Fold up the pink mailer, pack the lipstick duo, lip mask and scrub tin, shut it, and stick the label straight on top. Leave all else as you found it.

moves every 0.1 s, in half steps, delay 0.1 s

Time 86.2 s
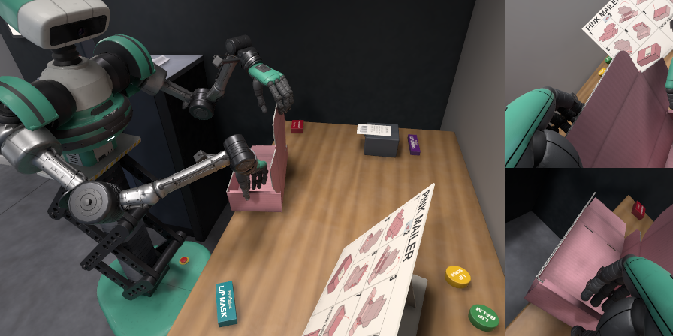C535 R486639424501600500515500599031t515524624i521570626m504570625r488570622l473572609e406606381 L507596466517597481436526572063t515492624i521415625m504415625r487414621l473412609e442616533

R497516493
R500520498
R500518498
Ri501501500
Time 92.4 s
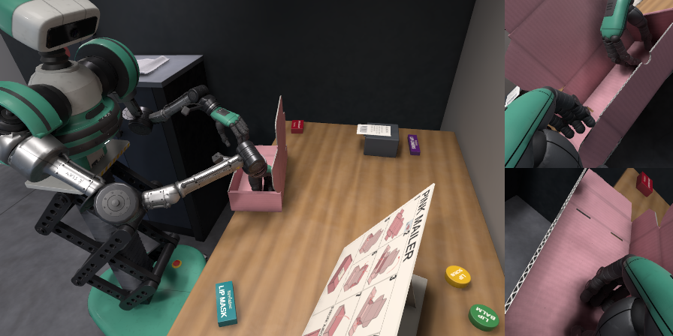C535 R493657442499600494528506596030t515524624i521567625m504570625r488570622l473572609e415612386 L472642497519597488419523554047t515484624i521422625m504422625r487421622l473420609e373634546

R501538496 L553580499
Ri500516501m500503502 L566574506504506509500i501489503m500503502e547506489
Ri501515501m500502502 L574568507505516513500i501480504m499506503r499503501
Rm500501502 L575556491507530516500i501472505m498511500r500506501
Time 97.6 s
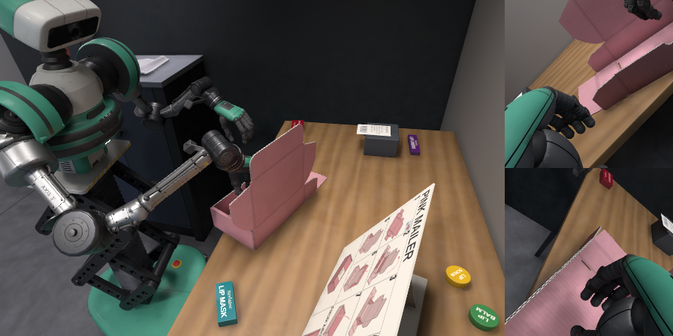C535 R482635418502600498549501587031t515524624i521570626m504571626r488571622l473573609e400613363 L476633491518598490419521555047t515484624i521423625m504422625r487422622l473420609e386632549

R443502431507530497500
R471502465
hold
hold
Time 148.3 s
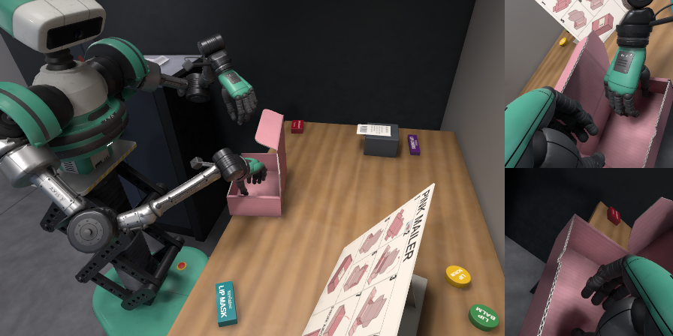C535 R484644437508598519532480592036t515521624i521573625m504573626r488573622l473575609e400621374 L480604468498600504436496577021t515471624i521435625m504435625r488434622l473433609e437605546

R482454439520528492500 L509590467503534505500
R489464426518528492500 L516588452504524503500
R500478412514520493500 L520590443502516500500
R510490402509510496500 L523590441500512500500
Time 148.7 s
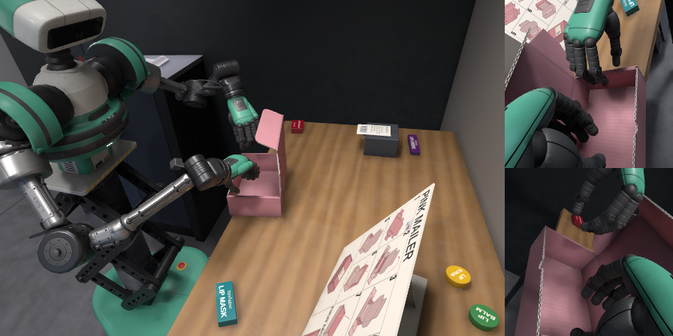C535 R480633426519594530547465581036t515521624i521573625m504573626r488573622l473575609e388624365 L482623462496600508458492591021t515471625i521435626m504435625r488434622l473433609e435610543

R518496395507504497500 L524590444500506500500
R519498398507502497500 L526590446
R512498431 L521594459
L515596477
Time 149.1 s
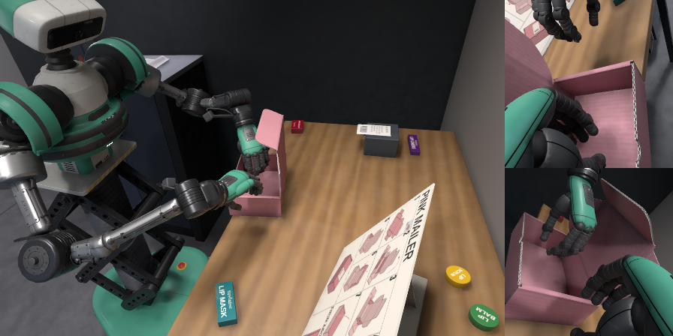C535 R483632405523591535550458576036t515521624i521573625m504573626r488573622l473575609e383622359 L487641450496600508464491593021t515471625i521435626m504435625r488434622l473433609e436616534

R500500498 L509582494498500498500
L504562499
L502546500
L499548504
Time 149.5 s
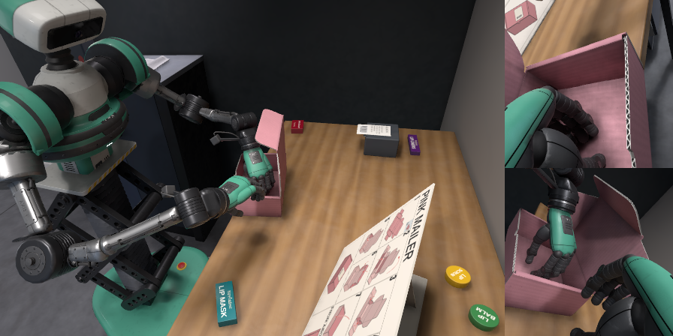C535 R484632402523591535550458576036t515521624i521573625m504573626r488573622l473575609e383621359 L489656447496600508464491593021t515471625i521436625m504435625r488434622l473433609e433620531

L498548508i500495502
L498548510i500493503m499495502
Lt500499500i501492503m499494502
Lt500498500i501491503m499493503
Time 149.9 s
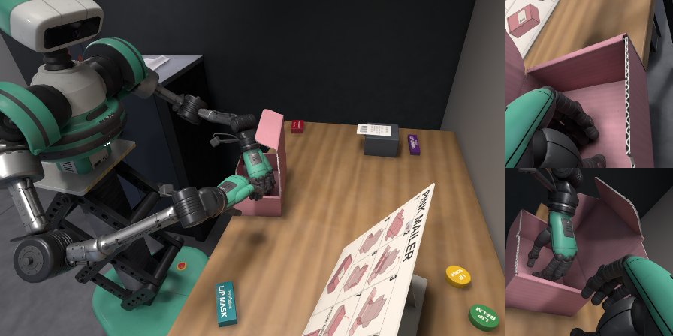C535 R483632402524591535550458576036t515521624i521573625m504573626r488573622l473575609e383621359 L490657445498600506464494593017t515472624i521441623m504439624r488434622l473433609e433620531

Li501489504
Li500488504m500492503
R508502500 Lt500497500i500487504
R511504498 Li501485504m500491504
R511506496 Li501484504
Li501483504m499491504
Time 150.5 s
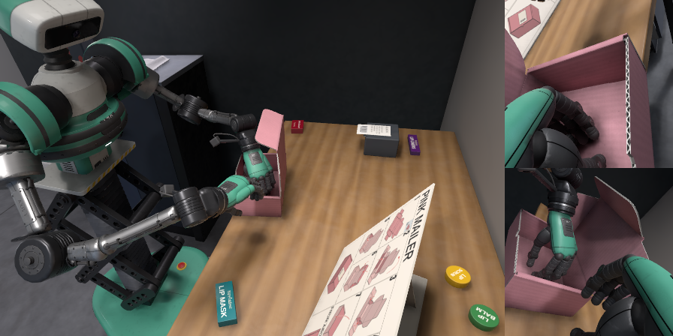C535 R483632402524591535550458576036t515521624i521573625m504573626r488573622l473575609e384621359 L490657445498600505464495593018t515472625i521441624m504438624r488434622l473433609e433620531

Li500482504m499490504
Lt500497499i500481504
R511502498 Li501480504m499490504
R541502482 L498548510t500497499i501479504m499489504
R579504464 L498546510t500499500i501478504
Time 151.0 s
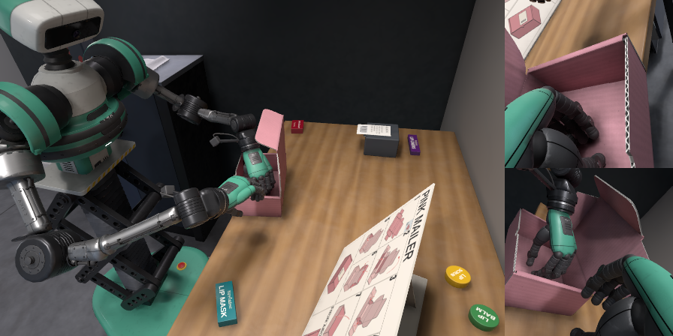C535 R484632402524591535550458576036t515521624i521573625m504573626r488573622l473575609e384621359 L490657446499600505464495593016t515470624i521440624m504437624r488434622l473433609e432620531

R608502461 Lt500501501i501477504
R620504474 L498546508t500502501i501477504m500489505
R604502503 Lt500502500i501476504
R577502531 Li501475504m500488505
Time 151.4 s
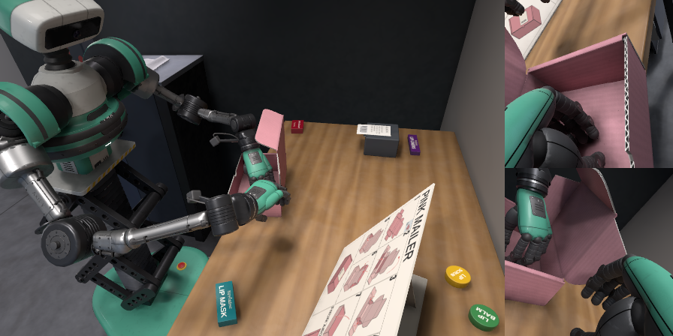C535 R502632395523591536550458576036t515521624i521573625m504573626r488573622l473575609e401613364 L490657446499600504464495593016t515469624i521440624m504436624r488434622l473433609e432620531

R538504545
R504504542 Li501474503
R480506526 Li501473503m499489504
R472506508
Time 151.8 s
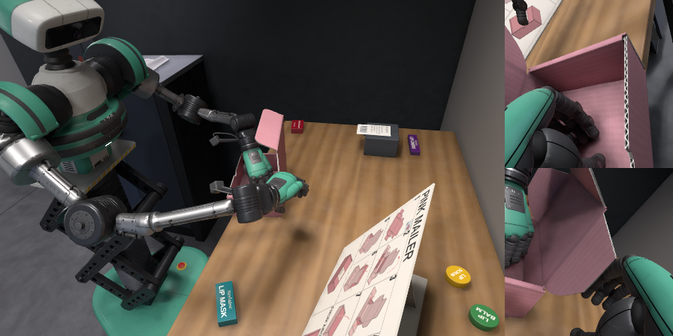C535 R510632403523591535550458576036t515521624i521573625m504573626r488573622l473575609e408610370 L490657446499600504464496593019t515471624i521439625m504435625r488434622l473433609e432620531

R469506500 Li501472502m499489504
R467506501
R468506506 Li501471502
R469504510 Li501471503m499489505
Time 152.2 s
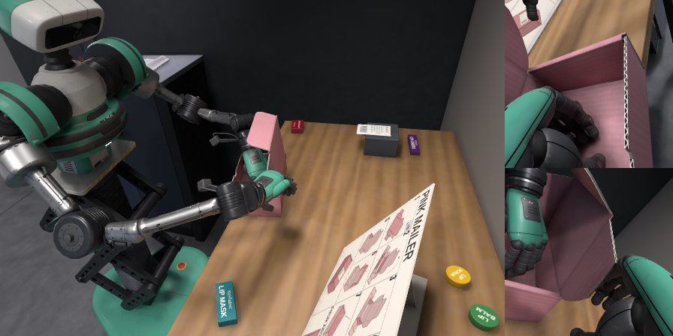C535 R504632404524591535550458576036t515521624i521573625m504573626r488573622l473575609e401615367 L489657446499600504464496593019t515471624i521438625m504435625r488434622l473433609e432620532

R474504515i500499500 Li501470503
R477504524
R482504537
R485504550
